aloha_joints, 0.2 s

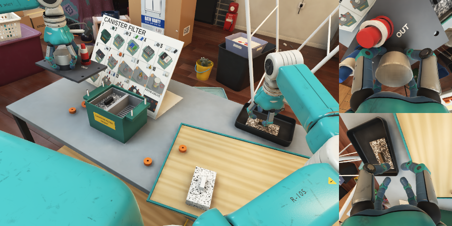R joints 82 64 -61 73 81 -85 -85, 623 -396 119, 27 -6 -96, -34 93 -16, 36, tips 0 -25 123, 25 0 123, 0 24 123, -25 0 123. L joints 105 63 -79 85 -72 97 -54, 520 268 196, -1 1 -100, -17 -99 -1, 51, tips 0 31 122, 34 0 123, 0 -34 122, -31 0 122. Torso joints 309. Base. Camera -12 -280 566, 74 23 -63, 35 -94 6
[1.825, 1.099, -1.371, 1.491, -1.257, 1.699, -0.943, 0.41, 0.000, 0.031, 0.122, 0.034, 0.000, 0.123, 0.000, -0.034, 0.122, -0.031, 0.000, 0.122, 1.433, 1.120, -1.070, 1.271, 1.416, -1.489, -1.485, 0.28, 0.000, -0.025, 0.123, 0.025, 0.000, 0.123, 0.000, 0.024, 0.123, -0.025, 0.000, 0.123, 0.309, 0.000, 0.000, 0.000]

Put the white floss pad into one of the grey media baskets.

[1.831, 1.101, -1.368, 1.493, -1.257, 1.701, -0.941, 0.29, 0.001, 0.002, 0.108, -0.015, -0.004, 0.086, 0.006, 0.014, 0.087, 0.008, -0.005, 0.101, 1.426, 1.226, -1.074, 1.534, 1.501, -1.552, -1.086, 0.29, 0.000, -0.024, 0.123, 0.025, 0.000, 0.123, 0.000, 0.025, 0.123, -0.025, 0.000, 0.123, 0.308, 0.000, 0.000, 0.000]
